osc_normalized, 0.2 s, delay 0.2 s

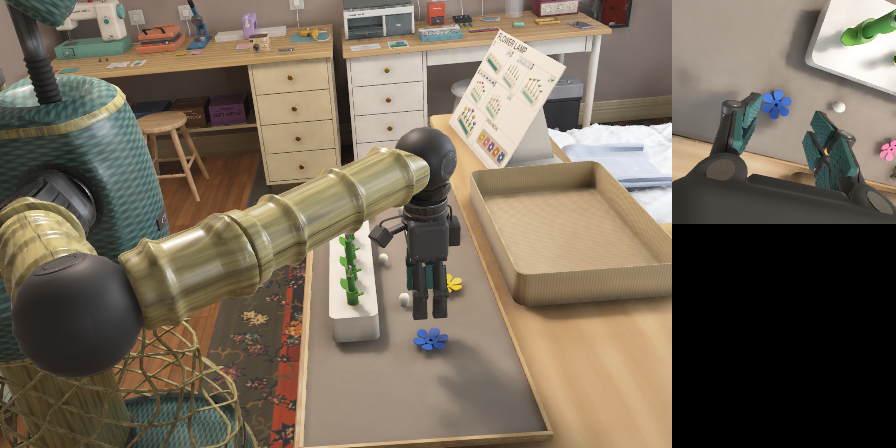R 705 -334 101, -1 1 -100, -2 100 1, 65. Base. Camera 615 -1110 673, -4 87 -49, 100 0 -9

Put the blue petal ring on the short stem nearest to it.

[0.003, -0.006, -0.073, 0.007, 0.006, 0.037, -0.22, 0.000, 0.000, 0.000]
